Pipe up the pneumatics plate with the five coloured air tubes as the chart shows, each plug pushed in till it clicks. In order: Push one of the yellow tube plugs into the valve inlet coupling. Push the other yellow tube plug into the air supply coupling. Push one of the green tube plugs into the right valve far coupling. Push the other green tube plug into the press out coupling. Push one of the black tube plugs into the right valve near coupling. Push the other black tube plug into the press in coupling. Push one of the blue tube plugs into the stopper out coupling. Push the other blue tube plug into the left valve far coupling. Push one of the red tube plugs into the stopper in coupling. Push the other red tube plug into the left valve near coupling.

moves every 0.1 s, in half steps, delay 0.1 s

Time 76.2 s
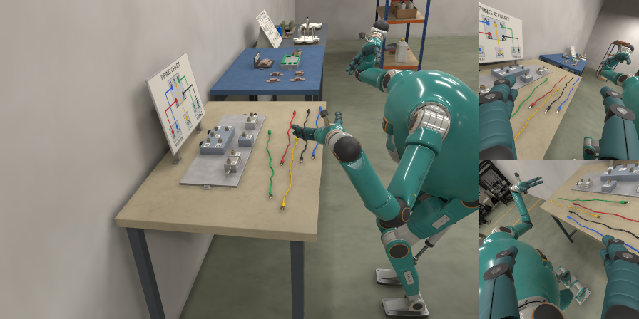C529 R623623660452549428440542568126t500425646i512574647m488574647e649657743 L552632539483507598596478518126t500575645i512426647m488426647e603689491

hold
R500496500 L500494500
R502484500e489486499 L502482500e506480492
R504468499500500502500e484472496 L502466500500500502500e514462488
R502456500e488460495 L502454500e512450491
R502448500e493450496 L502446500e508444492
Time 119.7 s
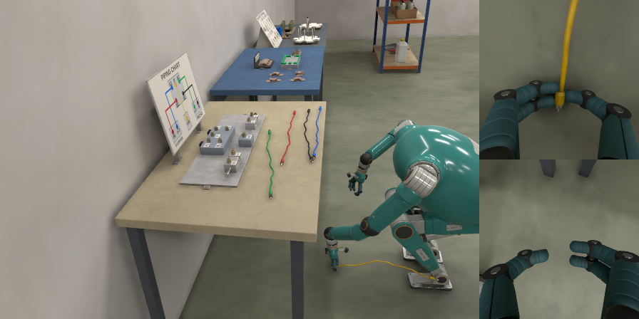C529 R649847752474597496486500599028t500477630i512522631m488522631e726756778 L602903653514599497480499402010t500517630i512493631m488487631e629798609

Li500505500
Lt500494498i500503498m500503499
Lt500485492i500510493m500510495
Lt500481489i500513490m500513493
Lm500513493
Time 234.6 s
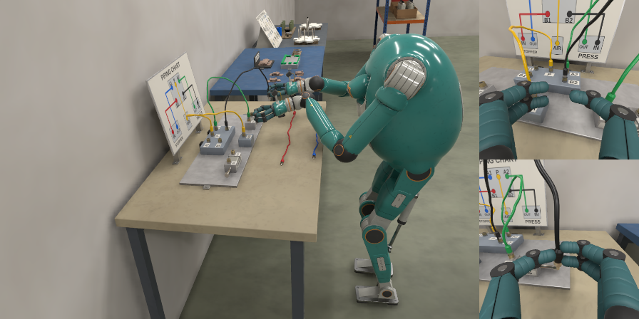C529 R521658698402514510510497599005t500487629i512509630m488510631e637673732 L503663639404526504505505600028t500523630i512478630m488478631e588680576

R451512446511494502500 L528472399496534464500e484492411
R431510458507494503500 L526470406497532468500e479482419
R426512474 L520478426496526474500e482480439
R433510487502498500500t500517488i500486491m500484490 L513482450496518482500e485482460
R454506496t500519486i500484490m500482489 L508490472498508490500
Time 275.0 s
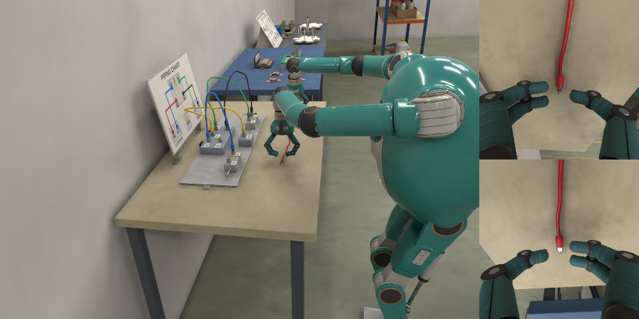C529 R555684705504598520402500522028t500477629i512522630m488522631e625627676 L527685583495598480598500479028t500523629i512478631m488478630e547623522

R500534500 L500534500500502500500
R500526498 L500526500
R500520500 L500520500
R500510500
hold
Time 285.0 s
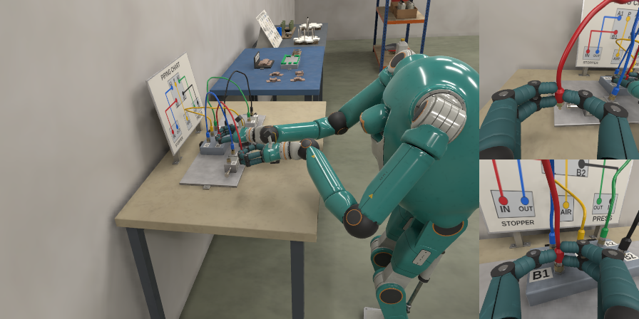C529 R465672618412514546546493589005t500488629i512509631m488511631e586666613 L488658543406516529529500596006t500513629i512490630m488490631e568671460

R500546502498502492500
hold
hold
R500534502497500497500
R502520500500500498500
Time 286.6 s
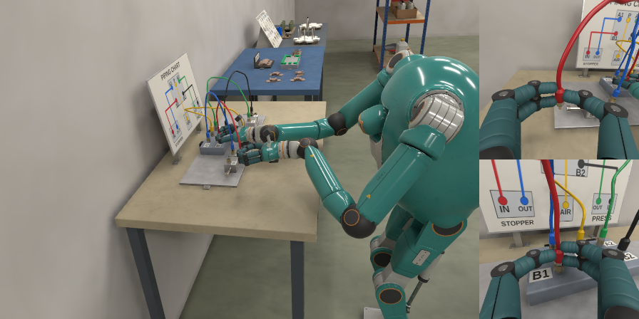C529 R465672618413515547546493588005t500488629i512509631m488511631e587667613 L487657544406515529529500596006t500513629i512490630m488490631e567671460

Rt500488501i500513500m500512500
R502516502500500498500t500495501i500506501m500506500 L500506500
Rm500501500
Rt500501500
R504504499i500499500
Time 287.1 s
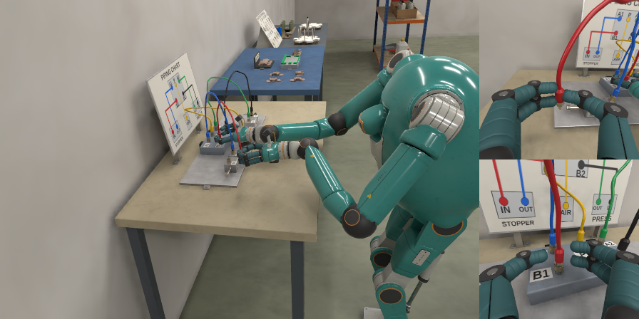C529 R465671618413515546546493589030t500476629i512523630m488523630e587667613 L487658544406516529529500596006t500513629i512490630m488490631e568671460

R507504496
R522500489
R538494479
R558486468e538532504
R575478461e546536504
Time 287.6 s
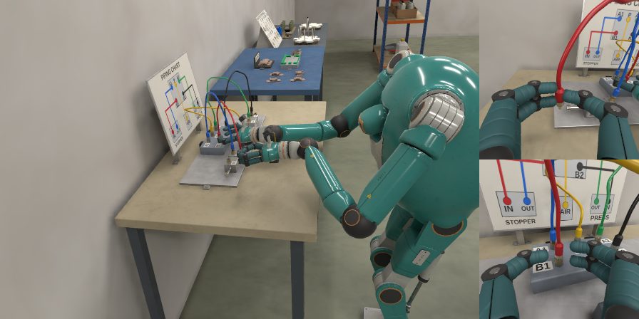C529 R470671615413515546546493589028t500477629i512522631m488522630e591671613 L487658544406516529529500596006t500513629i512490630m488490631e568671460

R586472464500500498500e552536503 L501502504500502500500
R590466474497500497500e552532505 L502502510
R589466496494496491500e551526519 L505504523498502500500
R587470523491494486500e549518536 L509508539494506501500
R583474551487492480500e545508553 L506508556492508502500
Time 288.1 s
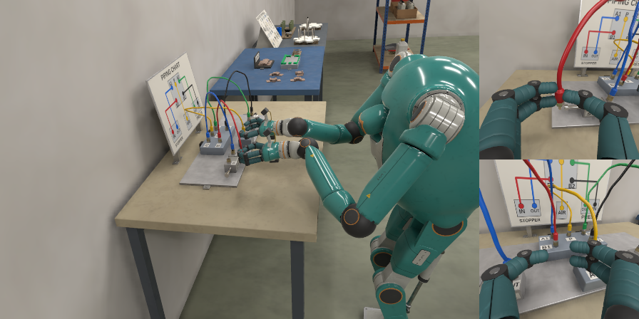C529 R493663608412519544544493590028t500477629i512522631m488522630e604680616 L488658546406516530531501595006t500513629i512490630m488490631e567671462

R579474570485490477500e542498566 L501510567492508502500
R577476577484488475500e536490570 L481514572492508500500
R571476570485488477500e531484565 L460512568494506499500
R558482557487490480500 L445512557t500483488i500514491m500516490
R542486540491494486500 L441510546500502500500t500481486i500516490m500518489
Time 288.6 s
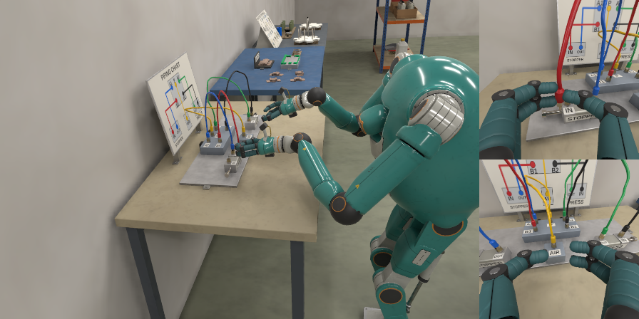C529 R515656625415542531533498594028t500477629i512522631m488522630e615679633 L484661564408517535537508593006t500513629i512490630m488490631e561669474

R524494523496498491500 L457508528t500479484i500518489m500519487
R510496508 L478504511t500478483i500518488m500520487e489488513
R502498502500500498500 L491502504t500479485i500517489m500519488
Lt500482488i500515491m500516490
Lt500484489i500513492m500515491
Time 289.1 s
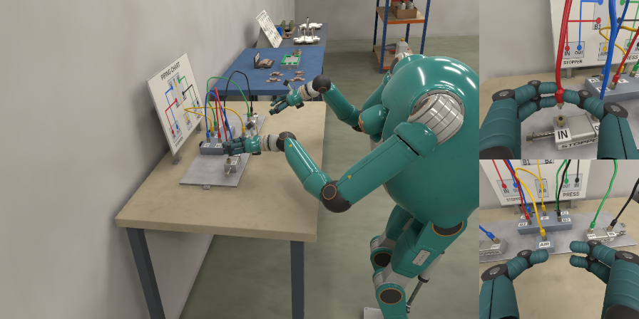C529 R522654630417550526530499595028t500477629i512522631m488522630e618677638 L474663571408517536538508592005t500513629i512490630m488490631e558665482

hold
hold
L500506500
L502512500
L502520500
L502524500498500500500e515516505
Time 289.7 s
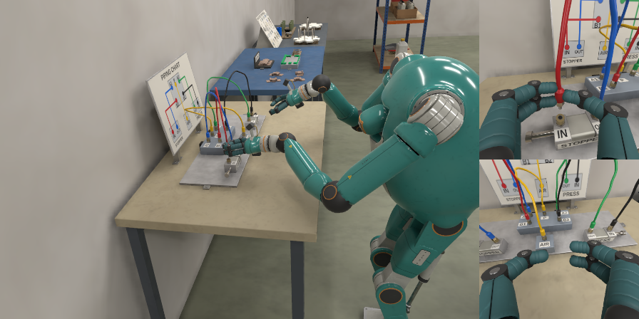C529 R522654630417550526530499595028t500477629i512522631m488522630e617677638 L475664571408517536538508592005t500513629i512490630m488490631e559666483

L502524500e520520508
L500520500e518518508
L500520500
L500522500
L500524500500500498500t500483488i500514492m500516490
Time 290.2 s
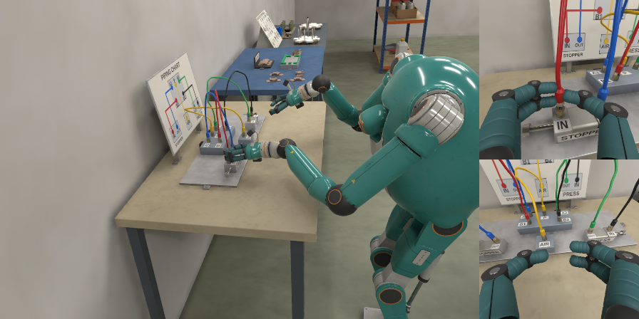C529 R522654630418550526530499595028t500477629i512522631m488522630e617677638 L475670571408517536538509592006t500513629i512490630m488490631e562670484

L498532500t500481486i500516490m500518489
L498540500499500494500t500479484i500518489m500520487
L498544498t500478483i500518488e514514507
L498548498497498495500e519518510
L498542498497498495500e519516510
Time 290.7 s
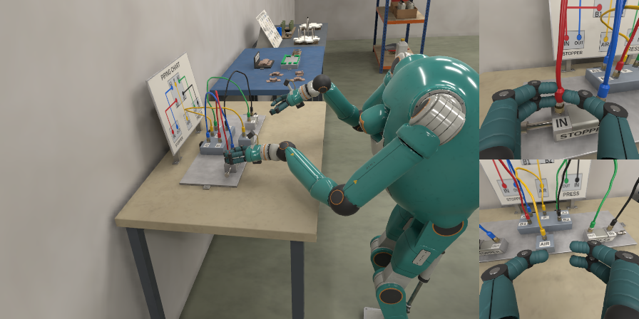C529 R522654630417550526530499595028t500477629i512522631m488522630e618677638 L475673571409517537539508592005t500512629i512490630m488490631e564671485

L498544498e514514507
hold
hold
hold
L498532498499498496500
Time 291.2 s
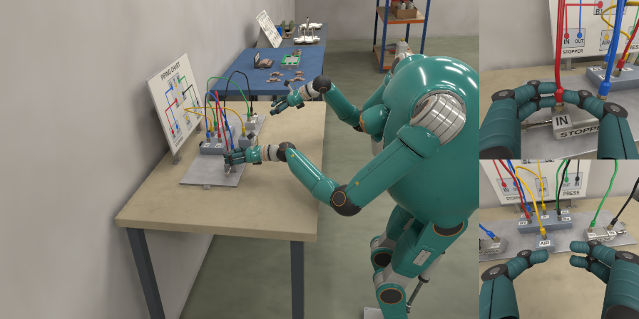C529 R522654630418550526530499595028t500477629i512522631m488522630e618677638 L475673571409518537538508592005t500512629i512490630m488490631e565672487

L500520498500498498500
L502508498
L502498498500500500500
L502498498500500502500
hold
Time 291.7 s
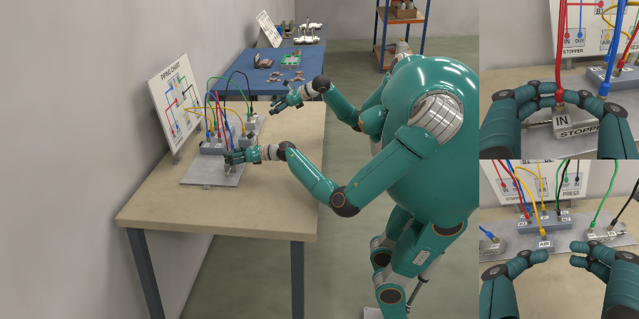C529 R521654631418550526530499595028t500477629i512522631m488522630e617677638 L475673571409518537538508592005t500512629i512490630m488490631e565673486

L502498500
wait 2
Lt500485489i500512492m500513491
Lt500499498i500499498m500499497
L502500498t500509500i500489500m500489499
Lt500512501i500488500m500488499
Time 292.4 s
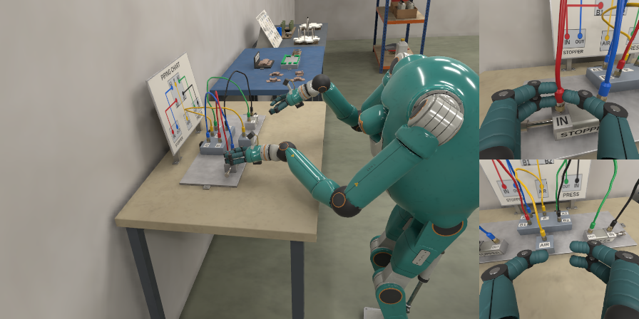C529 R521653631417550526530499595028t500477629i512522631m488522630e617677638 L475672571408517536538508592006t500513629i512490630m488489631e566673486

Lt500512501i500488500m500488500
L500508500t500505500i500494500m500495500
Li500498500
Lt500499500m500501501
L500506500t500499500
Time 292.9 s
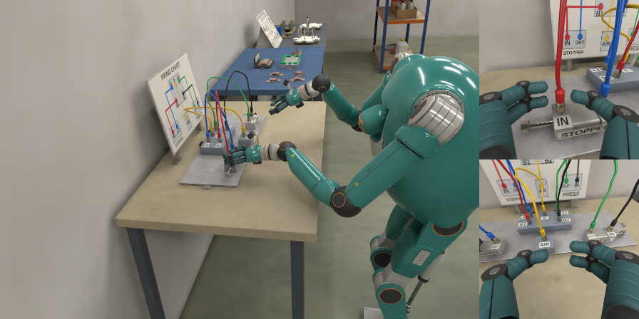C529 R522654630417550526530499595028t500477629i512522631m488522630e617677638 L475672571408517536538508592030t500524629i512477630m488477630e566673486

Li500501500
hold
hold
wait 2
L504502499
L509502496
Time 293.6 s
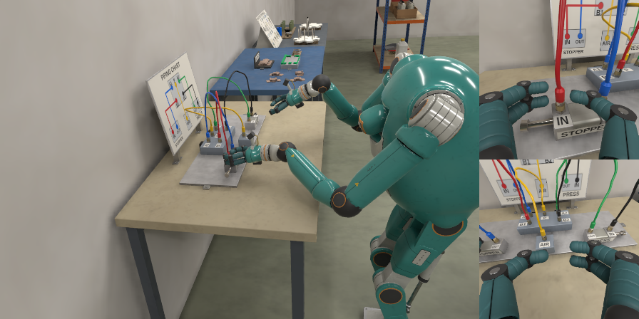C529 R522654630417550526530499595028t500477629i512522631m488522630e617677638 L475673571408517536538508592028t500523629i512478630m488478631e566673486

L523498491
L537492483e510510473
L553482472496502493500
L565468461495506485500
L571456449490510474500e488486437
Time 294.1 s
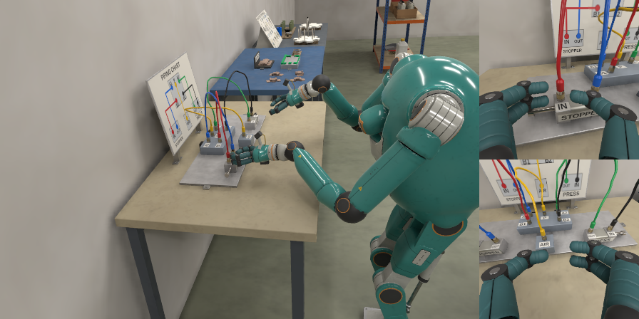C529 R522654630417550526530500595028t500477629i512522631m488522630e617677638 L483670567409520537539508592028t500523629i512478630m488478631e568675480

L571450443486514464500e467464436
L569446441483518459500e457450444
L564448440480520455500e454446459
L556454446481518459500e457448473
L546462457484514467500e464456486
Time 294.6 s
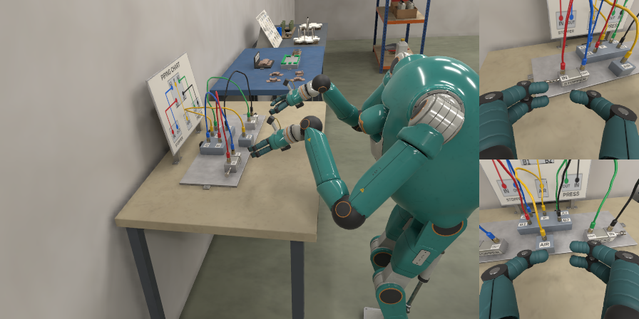C529 R522654630417550526530499595028t500477629i512522631m488522630e617677638 L502657552426552543553505585028t500523629i512478630m488478631e561666465

L530474471490510476500e476470493
L517484484495506485500
L507492494
hold
hold
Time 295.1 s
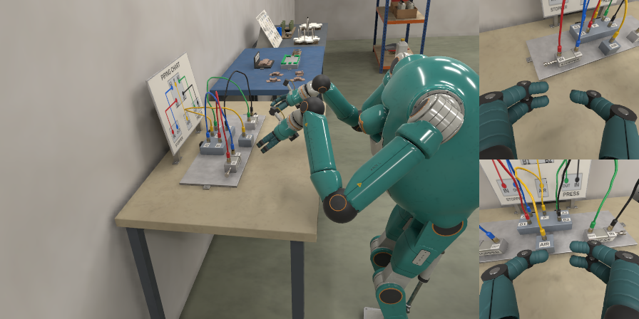C529 R522654630417550526530499595028t500477629i512522631m488522630e617677638 L511651545442568544561500579028t500523629i512478630m488478631e555659463

hold
hold
L498500500
hold
hold
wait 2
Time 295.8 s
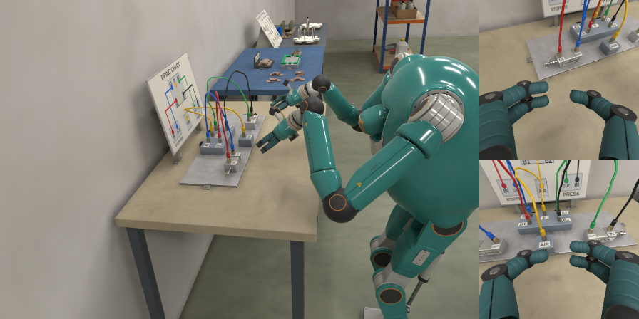C529 R522654630417550526530499595028t500477629i512522631m488522630e617677638 L510651545442568544561500580028t500523629i512478630m488478631e555659463

hold
hold
hold
hold
hold
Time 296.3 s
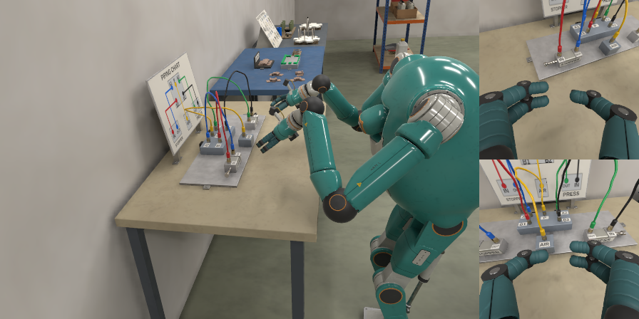C529 R522654630417550526530499595028t500477629i512522631m488522630e617677638 L510651545442568544561500580028t500523629i512478630m488478631e555659463

done
